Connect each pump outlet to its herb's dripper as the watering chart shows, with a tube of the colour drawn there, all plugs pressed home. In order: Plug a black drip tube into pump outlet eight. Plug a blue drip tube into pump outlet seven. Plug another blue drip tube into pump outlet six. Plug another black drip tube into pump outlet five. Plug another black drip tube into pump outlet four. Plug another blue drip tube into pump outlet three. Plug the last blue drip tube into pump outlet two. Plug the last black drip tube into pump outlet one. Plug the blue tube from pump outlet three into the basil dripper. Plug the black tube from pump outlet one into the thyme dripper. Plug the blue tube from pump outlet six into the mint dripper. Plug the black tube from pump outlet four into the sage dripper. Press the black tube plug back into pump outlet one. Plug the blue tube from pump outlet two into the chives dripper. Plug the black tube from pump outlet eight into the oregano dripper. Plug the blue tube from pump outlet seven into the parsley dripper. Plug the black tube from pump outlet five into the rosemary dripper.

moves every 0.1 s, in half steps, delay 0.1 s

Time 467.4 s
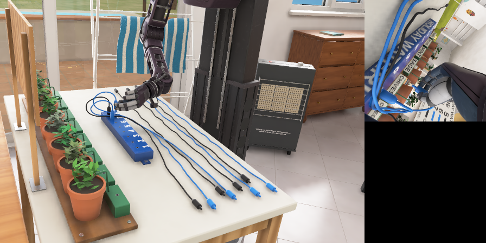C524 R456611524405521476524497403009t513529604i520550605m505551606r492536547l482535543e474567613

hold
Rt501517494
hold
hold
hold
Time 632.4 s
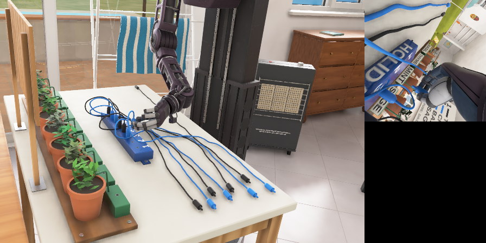C524 R474612491405520476525503403009t513528604i519549605m505550605r492536547l482535543e488567578

Rt503523490i498489496m499488494
Rt503524490
R500498500i498488496m500487494
Re496514508
Rm499488494e494528512
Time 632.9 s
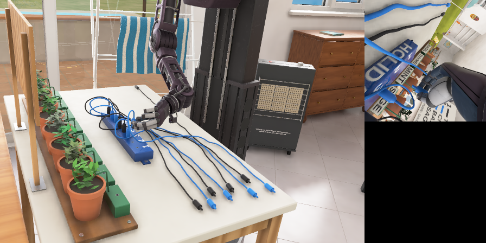C524 R474611491405520476525503403008t513528604i520549605m507549605r492536547l482535543e488568578

Rt502522491i498490496e492538514
Rt501520492i498491496m498490495e490540514
Rt501518494i498492497m500491496e492544514
Rt501517494e492544514
Rt502518493e494542510
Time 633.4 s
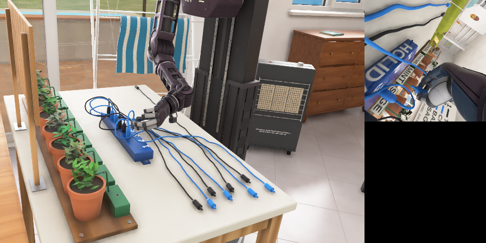C524 R474612491405520476525503403009t513528604i520549605m505549605r492536547l482535543e486576582

Rt501516494i498493497m499492496e494540508
Re496534506
R500502498500500502500e498526504
Rt502518493i499491497m500491496e500516502
Rt502521492i499490496m500490495
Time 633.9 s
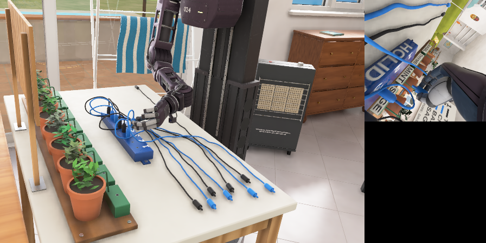C524 R474612491405520476525504403009t513528604i519549605m504549605r492536547l482535543e484585584

R502500500t502522491i499489496m500489495
hold
Ri498490496
Rt502521492
hold
